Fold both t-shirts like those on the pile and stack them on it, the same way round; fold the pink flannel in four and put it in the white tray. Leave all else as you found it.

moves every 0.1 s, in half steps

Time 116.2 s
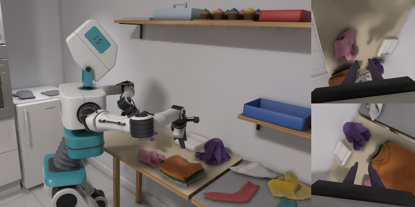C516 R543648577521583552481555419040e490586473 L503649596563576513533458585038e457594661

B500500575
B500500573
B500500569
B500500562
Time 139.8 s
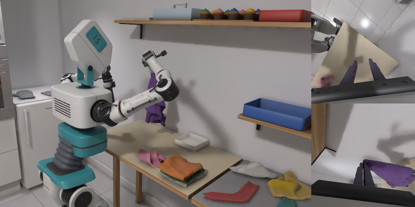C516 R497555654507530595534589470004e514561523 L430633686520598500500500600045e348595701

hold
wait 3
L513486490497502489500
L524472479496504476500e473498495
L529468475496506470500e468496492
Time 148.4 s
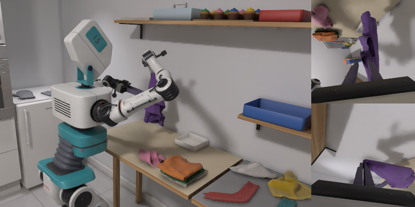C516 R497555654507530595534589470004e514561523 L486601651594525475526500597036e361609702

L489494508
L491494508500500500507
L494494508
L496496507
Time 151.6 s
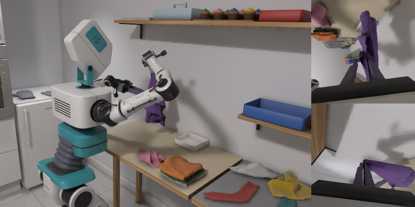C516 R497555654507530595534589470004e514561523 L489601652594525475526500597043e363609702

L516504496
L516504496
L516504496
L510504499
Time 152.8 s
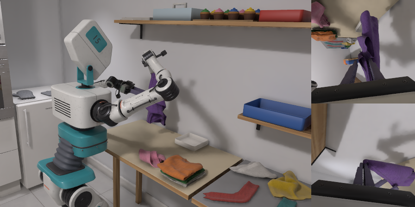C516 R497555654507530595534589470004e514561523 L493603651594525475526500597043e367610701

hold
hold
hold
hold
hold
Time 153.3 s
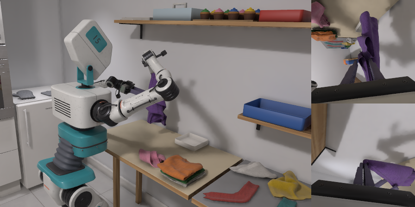C516 R497555654507530595534589470004e514561523 L493603651594525475526500597043e367610701

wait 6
L499500499500500500490
L499500499500500500481
L497500500
L497500500500500500472
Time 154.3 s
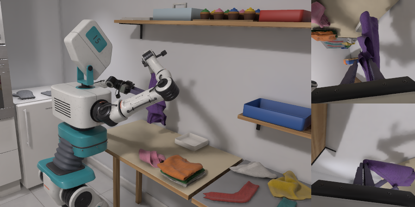C516 R497555654507530595534589470004e514561523 L493603651594525475526500597043e367610701

hold
L499500499500500500490
L497502497500500500492
hold
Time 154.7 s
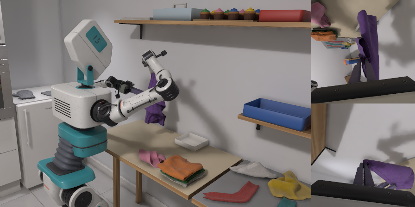C516 R497555654507530595534589470004e514561523 L492603650594525475526500597017e367610701

hold
hold
L500500500500500500491
L500500500500500500495
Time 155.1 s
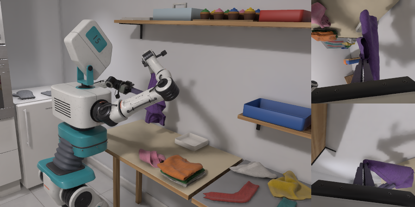C516 R497555654507530595534589470004e514561523 L492603650594525475526500597005e367611701

hold
hold
hold
hold
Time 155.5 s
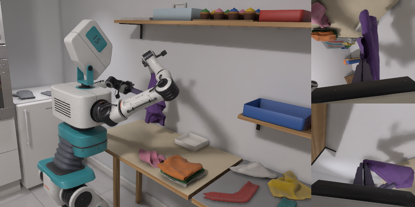C516 R497555654507530595534589470004e514561523 L492603650594525475526500597003e367611701

hold
hold
hold
hold
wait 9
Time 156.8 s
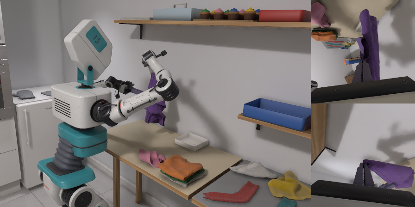C516 R497555654507530595534589470004e514561523 L492603650594525475526500597003e367611701

R499504499497502506500 L484500507503510503500
R497508494494502511500 L470500515507520504500
R494508494494502514500 L464498521507524504500
R497510494494504514500 L467498518506524503500
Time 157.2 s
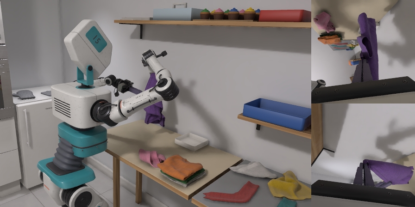C516 R496556653506533594527590466004e514561523 L487603653589528465537497593003e360607702

R497510494494504514500 L469496517506524503500
R496508496496504515500e494492497 L467498515507524504500
R497508494494504514500 L467498515507524504500
R496508493493502515500 L469498517507524504500
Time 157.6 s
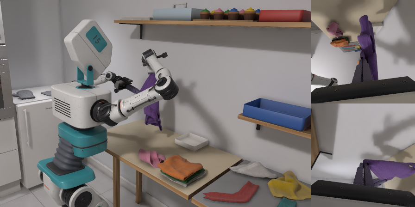C516 R496559652506538592516591462004e513560523 L480602657581532452553494585003e357608701

R496510493493502515500 L473496518507524504500
R497510494494504514500 L473496518508522503500
R496508493494506517500 L471492519510514502500
R493506493491506520500 L473488521513504502500e487480501
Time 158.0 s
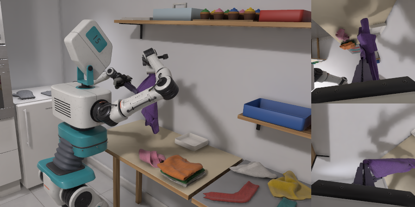C516 R495561651503543590503590457004e513559523 L474601661572537442565491575003e357609701

R493504493491506520500 L474484522517500503500e483468503
R496506493490506518500 L471480522517500503500
R496506493490504518500 L473476524514500503500
R494504491493506518500 L474472522514500503500
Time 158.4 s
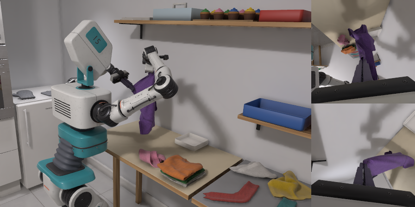C516 R494562649500550587488586451004e513559525 L468596666572545447565483574003e354603702

R494506491493506518500 L476470521516500502500
R494506491491506520500 L477470519516500502500
R496508493490506518500 L480470520514500503500
R496508493490506518500 L483470517514500503500
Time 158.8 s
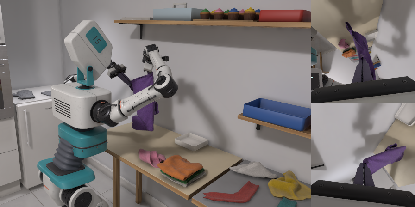C516 R492563647496555583474580446004e512558525 L463590671571552453566476572003e353598702

R496508493490506518500 L486470514514498503500
R496510493488508517500 L487470513514498503500
R496510493488508517500 L487470513513498504500
R497510494490508515500 L489470511513498504500
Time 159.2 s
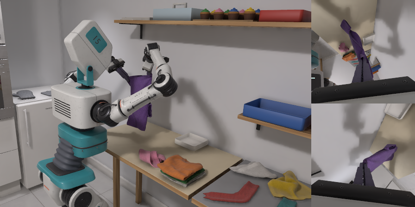C516 R491565646493561579460571442004e512557527 L459583674570559459566470570003e355592702

R497510494490508515500e496488504 L490470510513498504500
R496510493488508517500 L490470510513498504500
R496512493488508517500 L490468510513496504500
R497514494488508517500 L491468508513496504500
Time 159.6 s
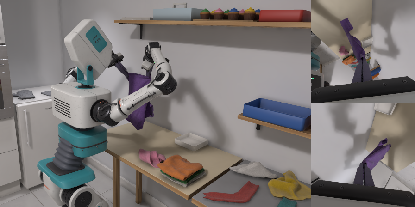C516 R490567645490566575450562439004e512555528 L457577676568564466565467568003e358585701

R497514494488508514500 L494466508513498504500
R499512496490508513500 L496468504511498503500
R500508497493506510500 L497480503
L499494501503500500500
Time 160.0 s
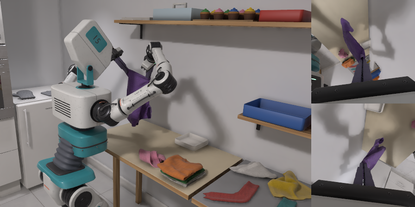C516 R490570644487570570440551438004e511555529 L456570677567569473565463566003e361579700

R500500500
hold
hold
hold
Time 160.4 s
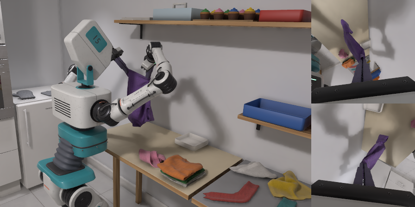C516 R490570644486570570439550438004e511555530 L456570677567569473565462566003e361579700

hold
hold
hold
hold
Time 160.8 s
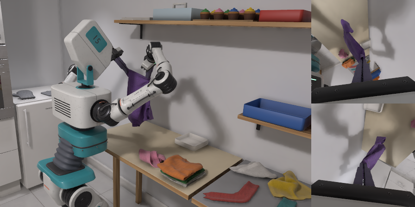C516 R490570644486570570439550438004e511555530 L456570677567569473565462566003e361579700

hold
hold
hold
hold
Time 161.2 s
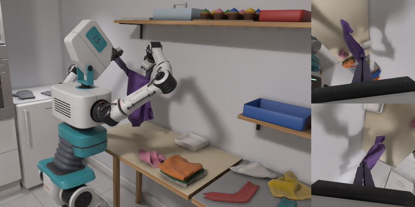C516 R490570644486570570439550438004e511555529 L456570677567569473565462566003e361579700

hold
hold
hold
hold
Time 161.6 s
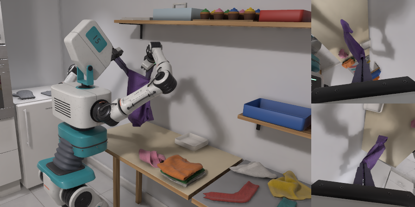C516 R490570644486570570439550438004e511555529 L456570677567569473565462566003e361579700

hold
hold
hold
hold
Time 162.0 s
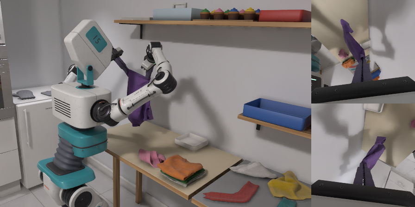C516 R490570644486570570439550438004e511555529 L456570677567569473565462566003e361579700

hold
hold
hold
hold
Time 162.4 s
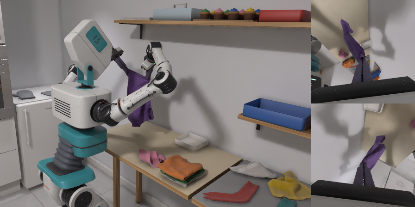C516 R490570644486570570439550438004e511555529 L456570677567569473565462566003e361579700

hold
hold
hold
hold
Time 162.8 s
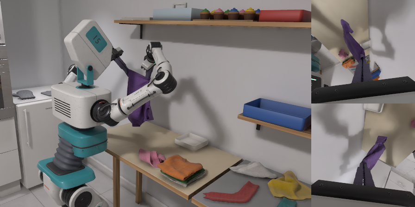C516 R490570644486570570439550438004e511555529 L456570677567569473565462566003e361579700

hold
hold
hold
hold
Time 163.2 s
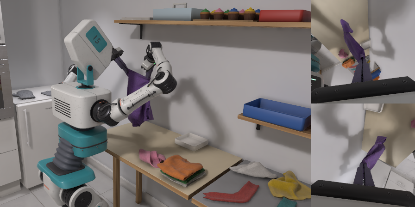C516 R490570644486570570439550438004e511555530 L456570677567569473565462566003e361579700

hold
hold
hold
R500516500500498506500 L503494497506496503500
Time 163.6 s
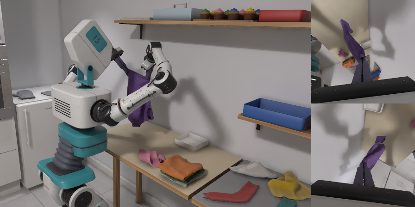C516 R490570644486570570439550438004e511555530 L456570677567569473565462566003e361579700

R500532500501496513500 L507490493513494504500
R500538500504494516500 L510488490515494504500
R497536503504494516500 L509490492515494504500
R494536503501494516500 L507492493514492506500
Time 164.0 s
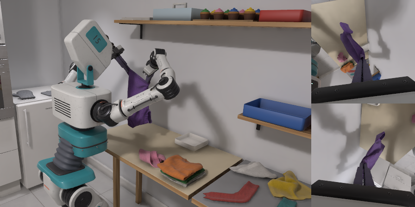C516 R490577644478567571437546437004e515561528 L458568676566573482564459565003e365574698

R496536504500494514500 L507492493514492506500
R496536504501494516500 L507492493515494504500e512466486
R493538507503494514500 L507492493515494504500
R489538511503494514500 L507490493513494504500
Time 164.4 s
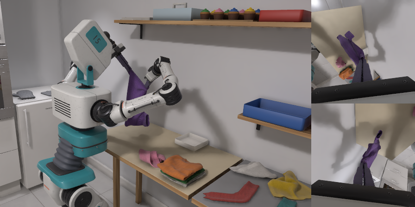C516 R488586645466562570435538434004e518568527 L460566674563578496562453563003e368567695

R484540515501496516500 L507492493513494504500
R477544522501496516500 L507492493513492504500
R473544526503496514500 L506492492513492504500
R471540528504496516500 L506492492513494504500
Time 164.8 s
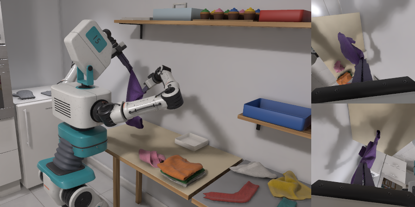C516 R484595650456557570433532433004e521573530 L461565672560580507560450562003e372562692

R473536526503496517500 L506494494511494503500
R478526521501496516500 L504496496511494503500
R486518514503496514511 L503496497511494503500
L501496499507496502500
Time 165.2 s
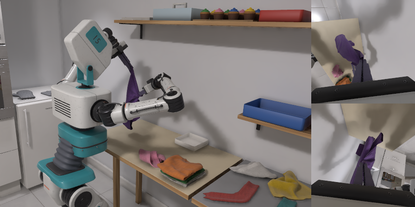C516 R479601655448549569432525431004e523579534 L462564671557581517559446560003e374558689

R500502500500500503526 L501498499503498500500
R501496499 L499498499
R504496496500500500515
R506496494 L500500500
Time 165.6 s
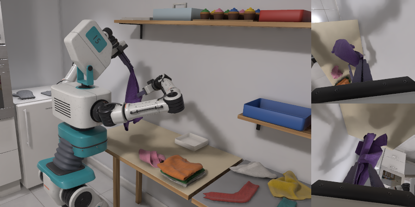C516 R479601655447548569432524431046e523579534 L462563671557580518559445560003e375557689

R506498494
R507500493501498504500
R511504489501498510500
R514512483501498513500
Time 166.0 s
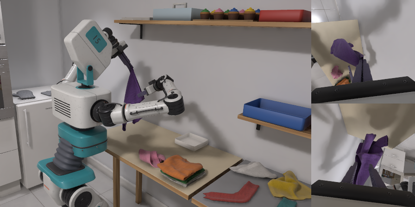C516 R481601653445546569432522430045e524582532 L462564671557580518559445560003e375557689

R516518479504498513503
R519522476504498513500
R523526472503498511500
R527530468501498513500
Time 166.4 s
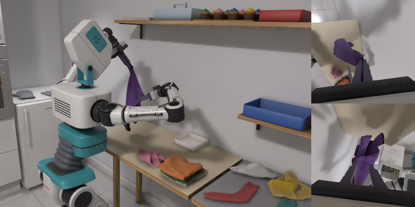C516 R485606647440539569431517430048e524589526 L462564671557580518559445560003e375557689

R530534465501498513500
R533538462503498511500
R535540458503498511500
R537544455503498511500e489520463
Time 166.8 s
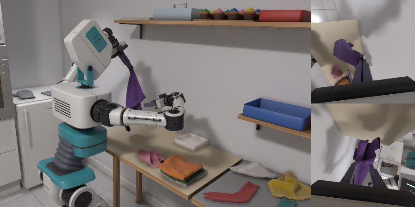C516 R492614639435532569430512429048e523596518 L462564671557580518559445560003e375557689

R536544457503498511503
R522528473
R506510492500500503500
hold
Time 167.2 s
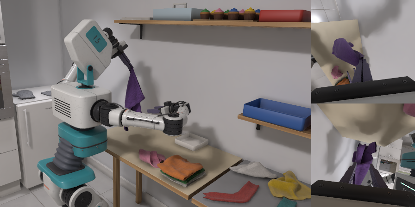C516 R497620633433527569430509429051e521599514 L462564671557580518559445560003e375557689

hold
hold
hold
hold
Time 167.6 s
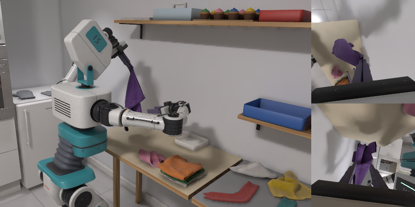C516 R497620633433527569430509429051e521599514 L462564671557580518559445560003e375557689

hold
hold
hold
hold
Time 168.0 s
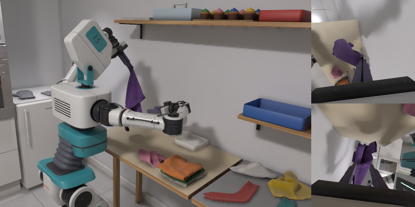C516 R497620633433527569430509429051e521599514 L462564671557580518559445560003e375557689

hold
hold
hold
hold
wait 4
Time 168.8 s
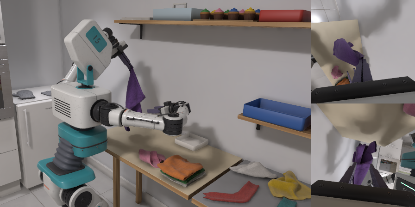C516 R497620633433527569430509429051e521599514 L462564671557580518559445560003e375557689

hold
hold
hold
hold
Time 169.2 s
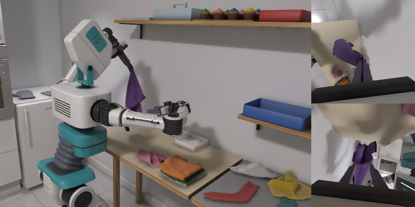C516 R497620633433527569430509429051e521599514 L462564671557580518559445560003e375557689

hold
hold
hold
hold
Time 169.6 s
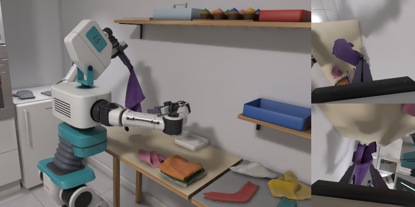C516 R497620633433527569430509429051e521599514 L462564671557580518559445560003e375557689

hold
R496488504500498503500 L500500500504508501500
R491478506503496506500 L500500500510514504500
R490474507504496507500 L500500500511516503500
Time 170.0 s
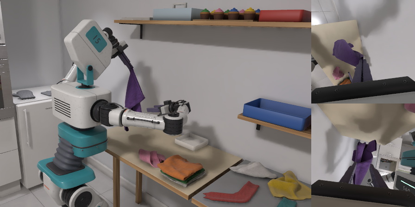C516 R496618634432525569431508428051e522598515 L462564671556581518563444555003e375557689

R490476507503496509500 L500500500511516503500
R490476507503496509500 L500500500511516503500
R490478507503496509503 L500500500513516504500
R491480506504496507500 L500500500513516504500
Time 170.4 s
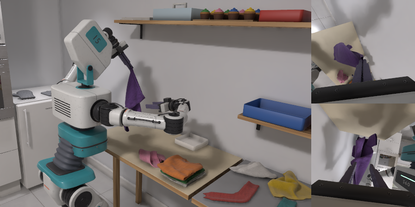C516 R494612635428520567433506426051e523599517 L462564671556581518570442541003e375558689

R491480506504496507500 L500498500511516503500
R491482506503496509500 L500500500511516503500
R494484506503496509500 L500500500511516503500
R496484504504498507500 L500500500511516503500
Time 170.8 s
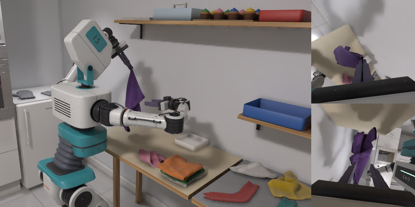C516 R492609636425514565435503424054e523599520 L462564671556581518576441527003e376558689

R494486503504498507500 L500500500510516504500
R494488503504496507503 L500500500510516504500
R496490504504496510500 L500500500511518503500
R497492503503496509500 L500500500511516503500
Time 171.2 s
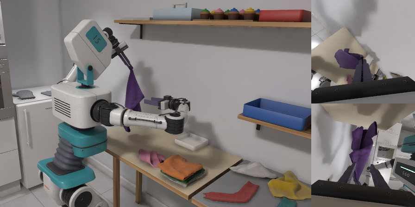C516 R491606637423507563437502423057e524600522 L462564671556581518580441512003e376558689

R499494501504496507500 L499498499511516503500
R499496501504496507500 L499498499513516504500
R499498501503496509500 L500500500511516503500
R500498500 L500500500507510502500
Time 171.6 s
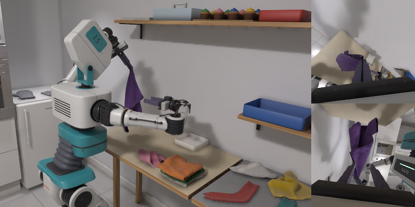C516 R491605637421501561439500421057e524602524 L462564671556581518582443499003e377559690

hold
hold
hold
hold
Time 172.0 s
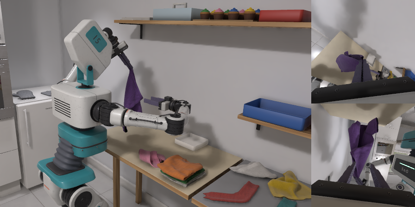C516 R491605637421500561439500421057e524602524 L462564671556581518582443495003e377559690

hold
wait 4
L499502499496504501500
L494504497490508501500e491506506
L492504497487508501500
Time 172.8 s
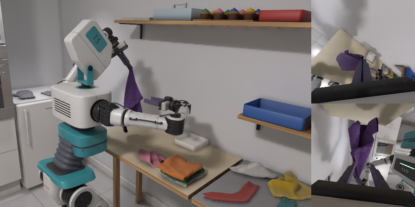C516 R491605637421500561439500421057e524602524 L461564671556582512583444495003e376559690

L493504496489508500500
L494504494490508501500
L493504496489508503500
L494502497487508501500
